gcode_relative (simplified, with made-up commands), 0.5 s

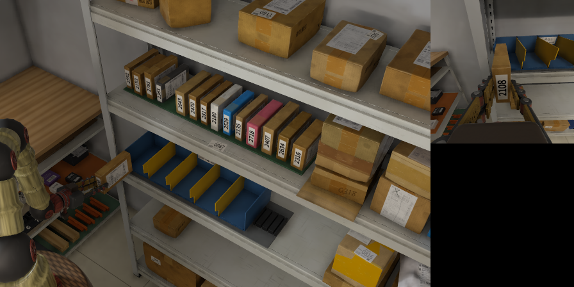R 575 343 88, 94 2 -35, 2 -100 0, 35. Base. Camera -233 -797 1483, 61 43 -67, 58 -81 0

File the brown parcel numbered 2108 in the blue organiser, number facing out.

G91 G1 X37.2 Y0.8 Z-4.7 A0.1 B-0.8 C0.0 S0.0
